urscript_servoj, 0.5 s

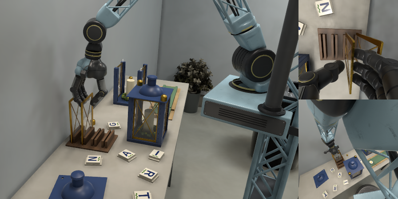R joints -39 30 -4 109 1 36 17, 592 374 187, 10 3 -99, 94 31 10, 14, tips 0 -20 176, 30 17 178, 0 18 178, -30 18 179. Torso joints 581. Camera -131 1209 651, 44 -81 -38, -87 -50 7
servoj([-0.6877, 0.5242, -0.0776, 1.9000, 0.0091, 0.6202, 0.2972])
rq_move(232)
set_thumb([0.000, -0.020, 0.176])
set_index([0.030, 0.017, 0.178])
set_middle([0.000, 0.018, 0.178])
set_ring([-0.030, 0.018, 0.179])
set_torso([0.581])

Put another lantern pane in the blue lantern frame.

servoj([-0.6863, 0.5277, -0.0772, 1.8945, 0.0094, 0.6216, 0.2961])
rq_move(248)
set_thumb([0.000, -0.014, 0.176])
set_index([0.030, 0.012, 0.178])
set_middle([0.000, 0.014, 0.178])
set_ring([-0.030, 0.012, 0.179])
